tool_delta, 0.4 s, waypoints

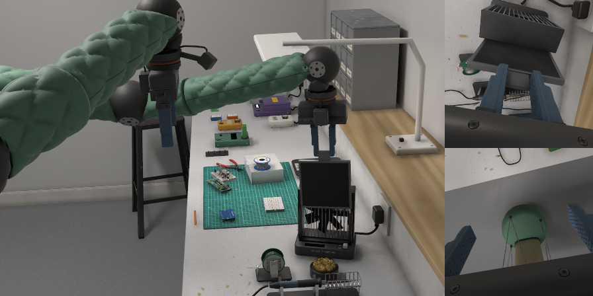R -120 372 1079, 0 100 0, 3 0 -100, 110. L 217 540 1352, 4 100 -4, 97 -5 -25, 27. Camera 818, -2 36 93, 100 5 0

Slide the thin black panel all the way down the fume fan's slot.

R500500500500500500500 L501498507500500500473
